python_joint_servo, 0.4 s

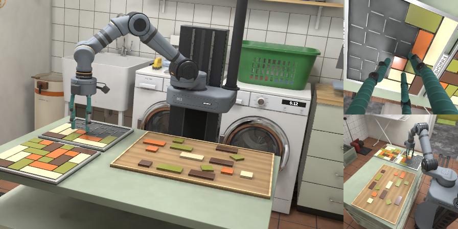R joints 1 49 44 86 -15 59 -36, 495 -326 43, 1 1 -100, 50 87 1, 58. Torso joints 703. Camera 1891 456 573, -92 -27 -27, -31 95 9
arm.servo_j([0.017, 0.852, 0.773, 1.495, -0.260, 1.025, -0.633])
arm.gripper.move(0.058)
torso.move(0.703)

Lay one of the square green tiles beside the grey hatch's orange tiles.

arm.servo_j([-0.224, 1.028, 0.641, 1.704, -0.237, 0.934, -0.508])
arm.gripper.move(0.062)
